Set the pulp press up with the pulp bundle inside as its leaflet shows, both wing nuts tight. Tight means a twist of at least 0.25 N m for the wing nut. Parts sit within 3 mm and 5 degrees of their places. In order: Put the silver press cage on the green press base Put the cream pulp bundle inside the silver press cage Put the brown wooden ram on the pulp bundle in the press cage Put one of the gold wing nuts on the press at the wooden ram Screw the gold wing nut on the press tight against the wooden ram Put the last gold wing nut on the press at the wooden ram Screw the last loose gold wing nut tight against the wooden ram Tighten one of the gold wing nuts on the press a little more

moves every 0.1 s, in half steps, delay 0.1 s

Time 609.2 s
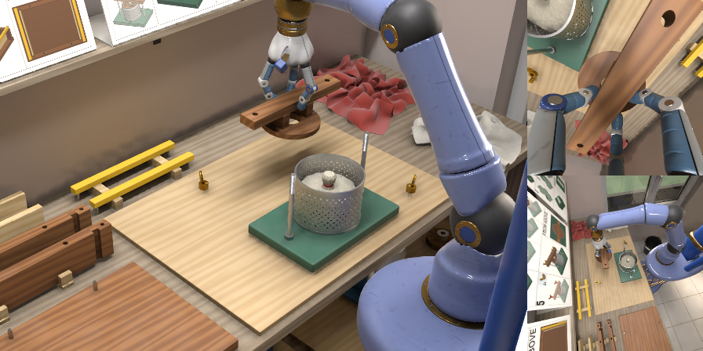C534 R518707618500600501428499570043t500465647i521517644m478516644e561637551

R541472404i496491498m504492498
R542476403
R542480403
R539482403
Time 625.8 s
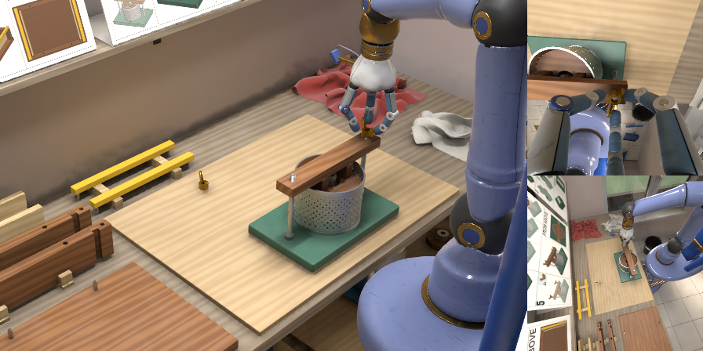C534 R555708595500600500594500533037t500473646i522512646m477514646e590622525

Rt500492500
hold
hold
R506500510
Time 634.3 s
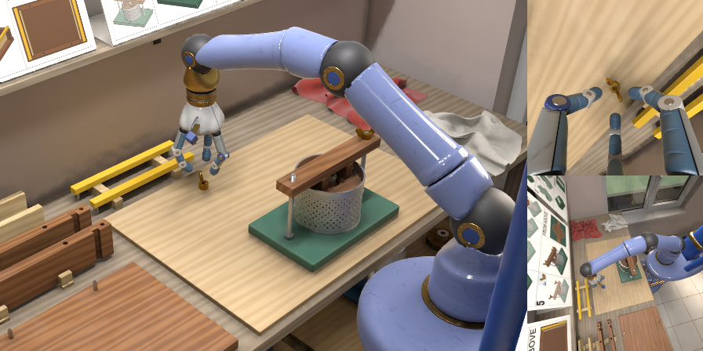C534 R474741605500600500423500564044t500470647i526515647m474515647e538660558

R504544500
R504542502
R502534501
R500522500
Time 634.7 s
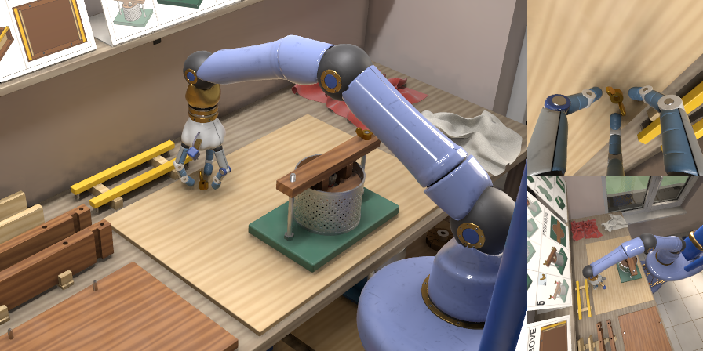C534 R475750605500600500423500564044t500470647i526515647m474515647e537662559

hold
hold
Rt500503500i498498500m503498500
Rt500509500i493495500m508495500
Rt500513500i490494500m511493500
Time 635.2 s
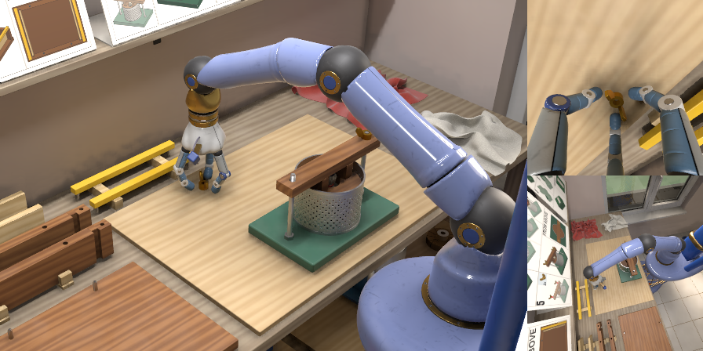C534 R475752605500600500423500564044t500471647i526515647m474515647e537663559

Rt500512500i489493500m511493500
Rt500506499i495497499m506497499
Rt500503499i497498499m505497499
Rt500504498i495497497m504497497
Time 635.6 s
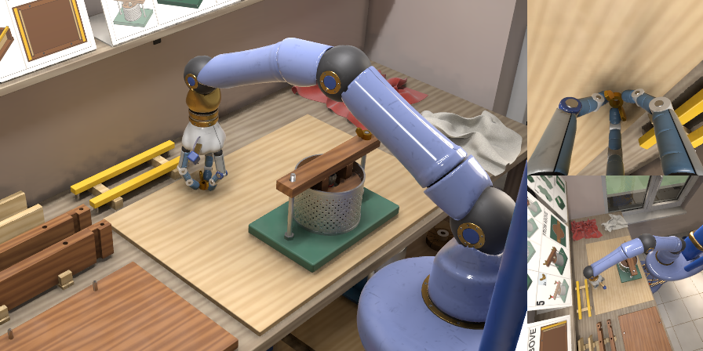C534 R475752605500600500423500564020t500484647i517510647m485509647e537663559

Rt500507497i492494496m508496496
Rt500509496i489492494m510494494
Rm509495495
hold
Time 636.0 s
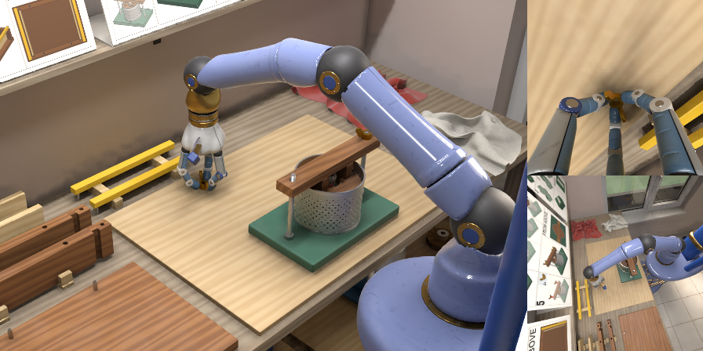C534 R475752605500600500423500564016t500485646i516509646m487508646e537663559

hold
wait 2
R501482498
R504458497500498500500
R510434489500496500500
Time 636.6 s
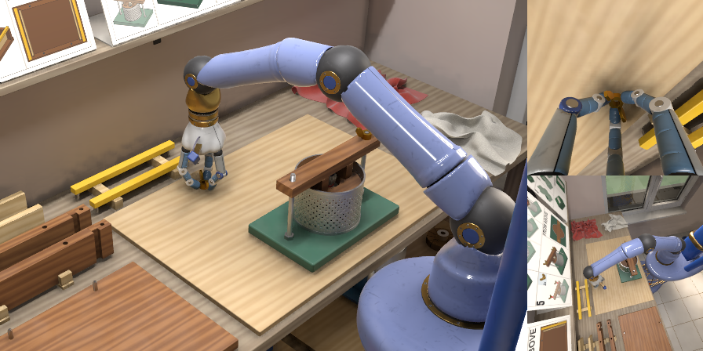C534 R475751605500600500423500564016t500485646i515509646m487508645e537662559

R519418480500494500500
R534416468500492500500
R547426454498490499500
R555438445498488499500
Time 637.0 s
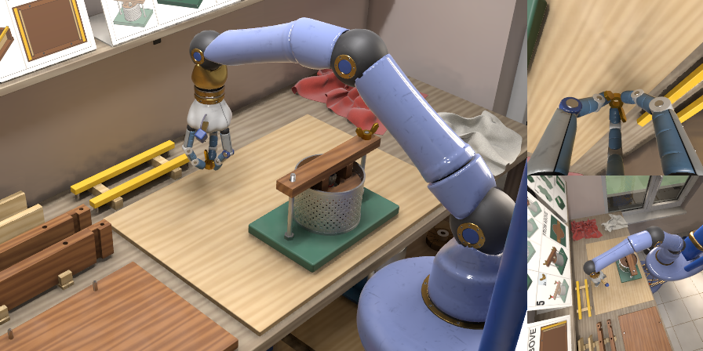C534 R479735600500600500420499560016t500485646i515509646m487507645e544651554

R560448438498488499500
R564452436498488499500
R564452436498488499500
R564452436499488497500
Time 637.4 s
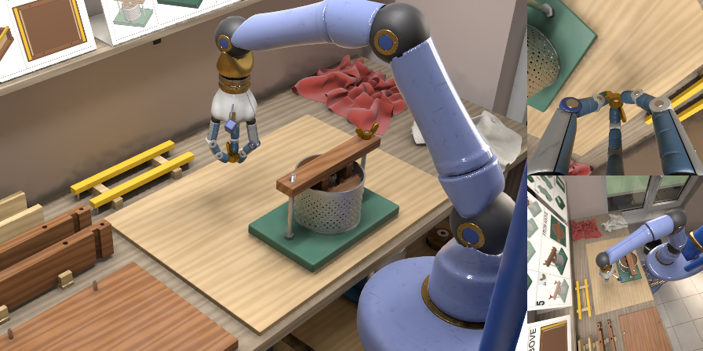C534 R491723587499600500415499553016t500485646i515509646m487507645e557636544

R564454436499490497500
R564454436496490498500
R564452436496490498500
R561454437498490499500
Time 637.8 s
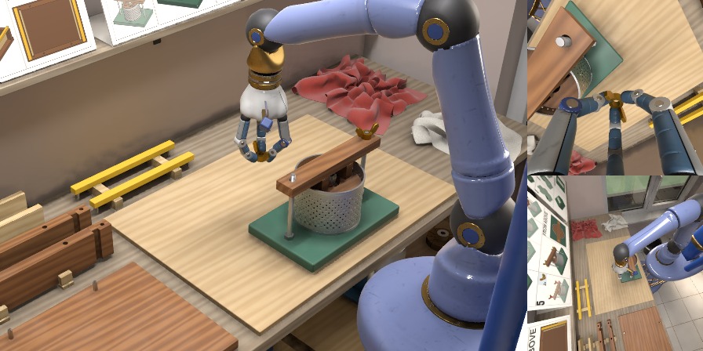C534 R505712573499600500411499545016t500485646i515509646m487507645e572626532

R556458441498492499500
R541480458497494496500
R522504478
R509508491
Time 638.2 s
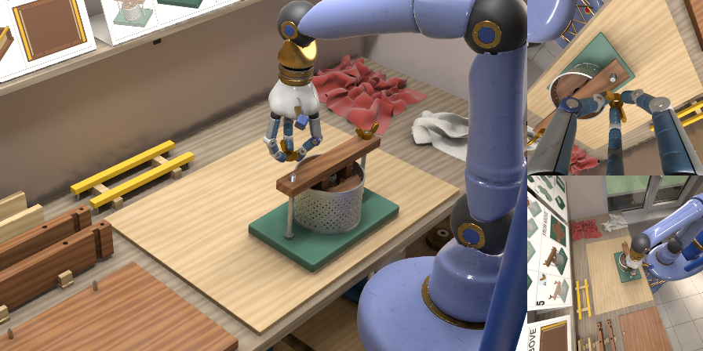C534 R517705561499600500408499539016t500485646i515509646m487507645e586622522

R504502497
hold
hold
hold
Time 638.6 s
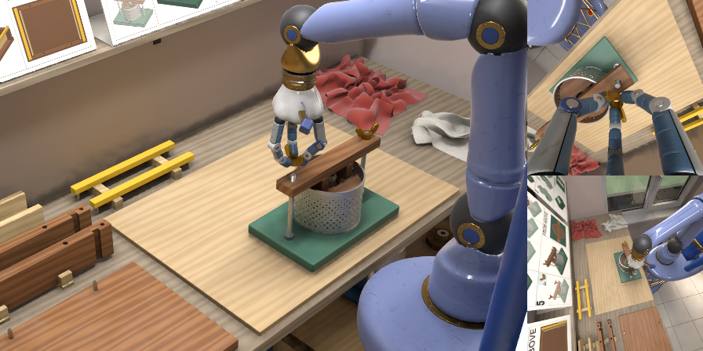C534 R518706560500600500408500539016t500485646i515509646m487507645e586622521

R500500496i491492495m508495496
R500500491
R501500489
R500500491
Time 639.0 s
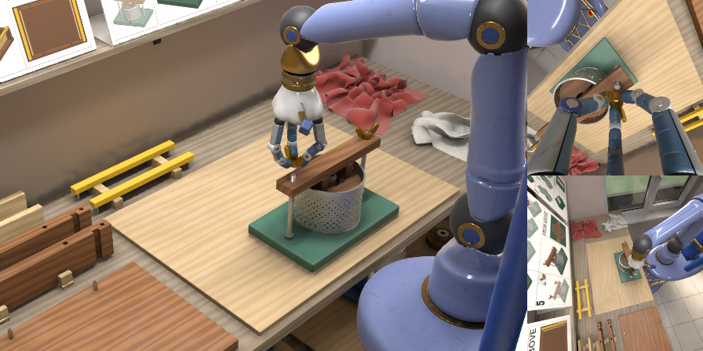C534 R518706559500600499408501539016t500485646i516508646m487507645e586622521

R500502491
R500504491
R499504493
R500506496
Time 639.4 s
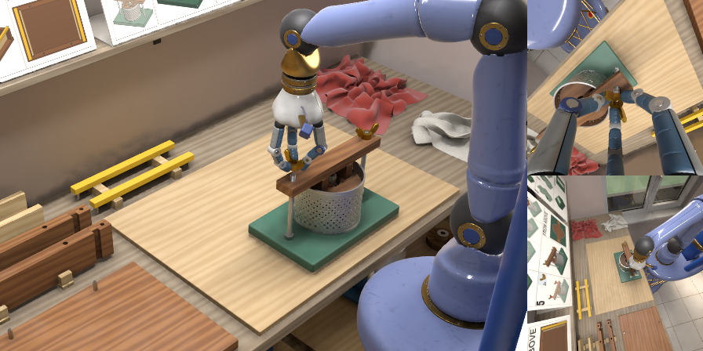C534 R518707557500600500408500539016t500485646i516508646m487507645e587622520

R502508496
R501510498
R500510500
R500508500
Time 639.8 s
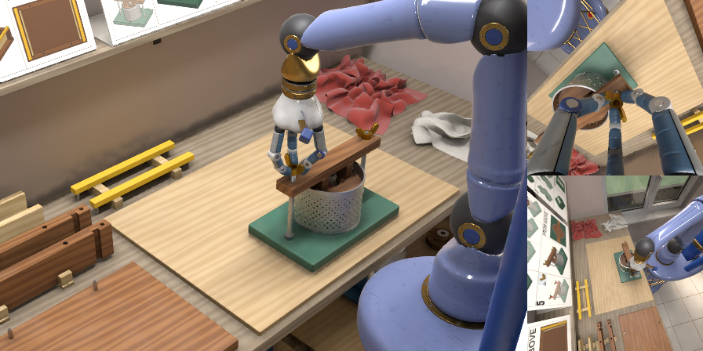C534 R518708556500600499408501539016t500485646i516508646m487507645e587622520

R500508500
R500510500
R500510500t500509496i490493495m507495497
R500508500502500501500
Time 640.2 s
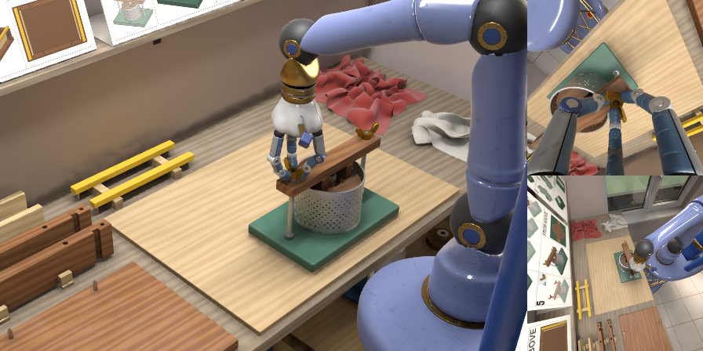C534 R518711556500600499408501539016t500485646i516508646m487507645e586622521

R500500500500500500500
hold
hold
hold
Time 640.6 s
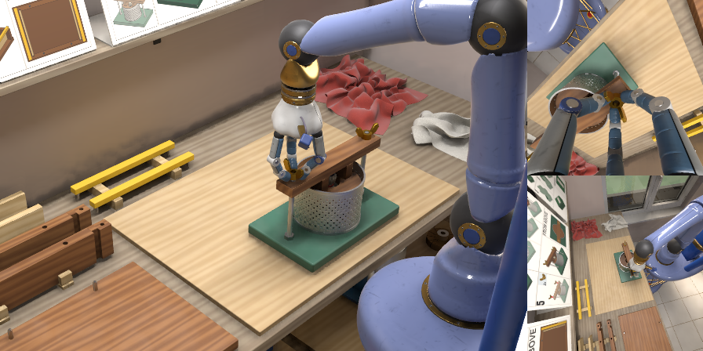C534 R518711556500600499408501539016t500485646i516508646m487507646e586622521

hold
hold
R500500500502504501500
R500500500502536501500
R500500500500578500500
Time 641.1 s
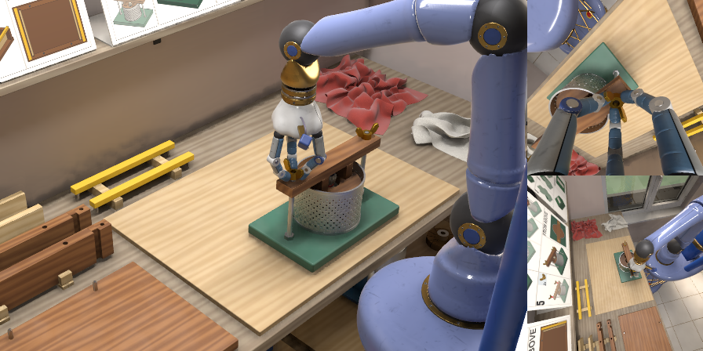C534 R518711556500600500410500544016t500485646i516508646m487508646e586622520

R499502502500600500500
R499502502500604500500t501509496i489494495
R499500502500604500500
R499500502502606501500
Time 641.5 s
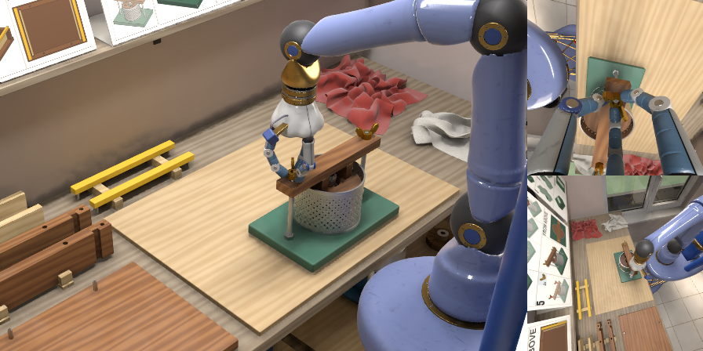C534 R518711556500600500463500593016t500485646i516508646m488507646e586622520

R499502502502606501500
R499502502500602500500
R498502504501570498500t501510495i489496495m506495496
hold
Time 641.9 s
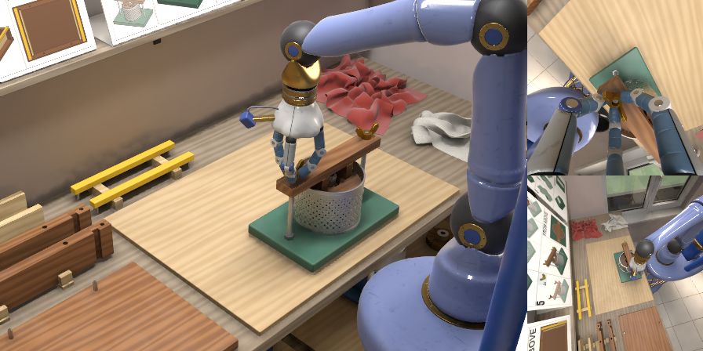C534 R518711556500600500537500593016t500484647i516508646m487507646e587622520

R500500504500504500500
hold
R499500502500500500500t501508496i492496496m506497497
R499496502t500504499i497498499m503499499
R500492504t500499500i501500500m499500500
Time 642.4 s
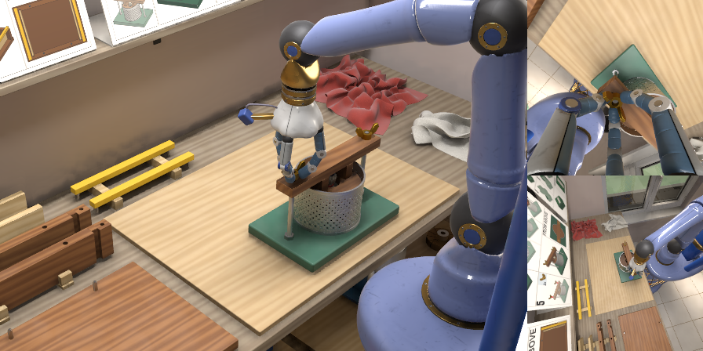C534 R518711556500600500542500591016t500484646i515508646m487507646e586622520

R500490504502498501500t500499500i501501500m499500500
R501488503t500499499i501501499m499501499
R500486500t500500499i502502500m498502500
R499488502t500497499i504503500m496503500
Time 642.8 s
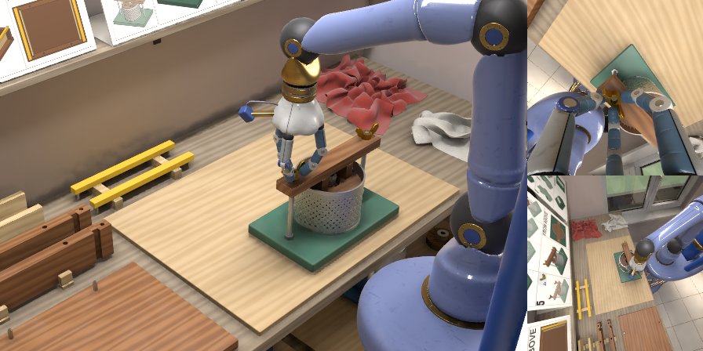C534 R518709556500600500542500591020t500481647i516509646m485507646e587622520

R499492502t500490499i509505500m491507500
Rt500483499i513508501m487509501
Rt500482500i514508501m486509501
Rt500490500i508505500
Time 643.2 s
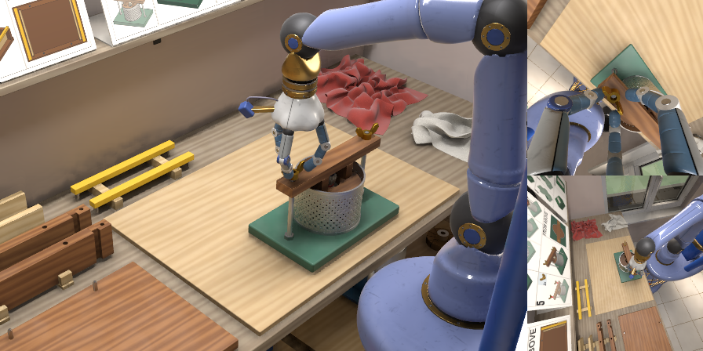C534 R518708556500600500542500591040t500471646i524514646m477513646e587622520

Rt500498500
Ri501501500
R505500507
R509500518
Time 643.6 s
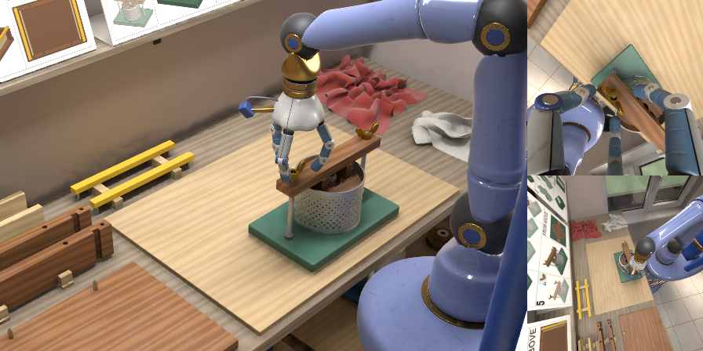C534 R518708556500600500542500591059t500462646i532519646m468518647e587622520

R487500534500488500500
R460500549500472500500
R472502560500462500500
R506502564502460501500
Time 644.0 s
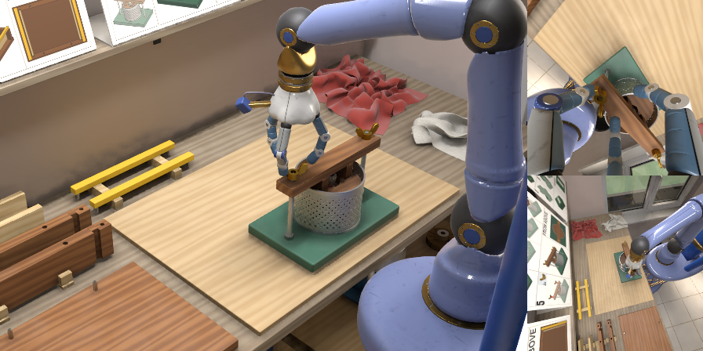C534 R515707563500600500532500595060t500461646i533519647m467519647e583623524

R538500539502462501500
R554500504500462500500t500504500
R541500467500462500500t500504500
R515500438500462500500
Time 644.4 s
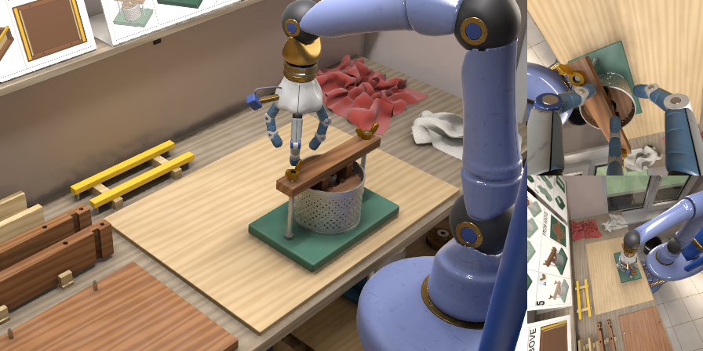C534 R521708571500600500503500600060t500462646i533519647m467519647e584622524

R476502436500460500500
R442500451500460500500t500497501
R424500487500462500500
R427502521500462500500t500496501
